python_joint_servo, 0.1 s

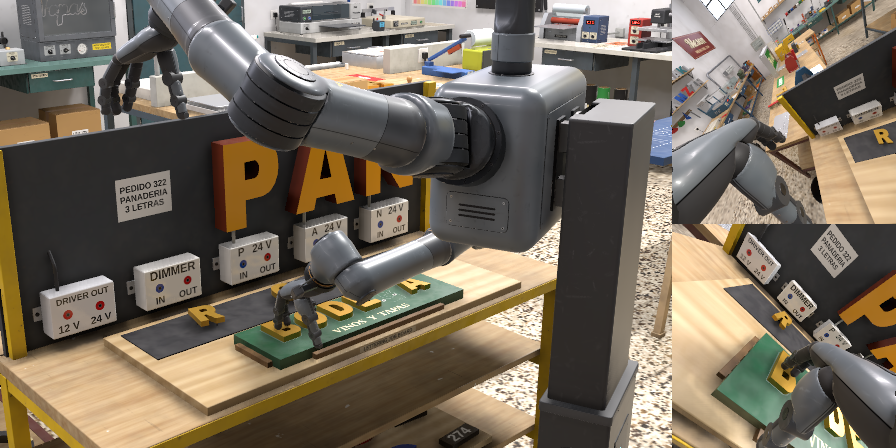R joints 21 18 -69 99 -14 -97 91, 446 -12 65, 1 -13 -99, 93 -35 6, 92, tips 17 -8 123, 28 100 125, 6 101 126, -13 40 66. L joints 78 96 -48 102 -87 80 -151, 531 277 542, 0 0 -100, -100 0 0, 96, tips 17 13 122, 29 -106 123, 6 -107 125, -18 -107 121. Torso joints 829. Camera -372 1340 793, 45 -84 -31, -88 -48 -1
right.servo_j([0.366, 0.313, -1.212, 1.723, -0.250, -1.694, 1.584])
right.gripper.move(0.092)
right.move_thumb(0.017, -0.008, 0.123)
right.move_index(0.028, 0.100, 0.125)
right.move_middle(0.006, 0.101, 0.126)
right.move_ring(-0.013, 0.040, 0.066)
left.servo_j([1.370, 1.670, -0.842, 1.775, -1.522, 1.398, -2.634])
left.gripper.move(0.096)
left.move_thumb(0.017, 0.013, 0.122)
left.move_index(0.029, -0.106, 0.123)
left.move_middle(0.006, -0.107, 0.125)
left.move_ring(-0.018, -0.107, 0.121)
torso.move(0.829)

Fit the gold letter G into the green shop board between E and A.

right.servo_j([0.356, 0.330, -1.165, 1.805, -0.201, -1.715, 1.530])
right.gripper.move(0.090)
right.move_index(0.029, 0.099, 0.125)
right.move_middle(0.006, 0.100, 0.126)
left.servo_j([1.370, 1.680, -0.838, 1.783, -1.515, 1.398, -2.633])
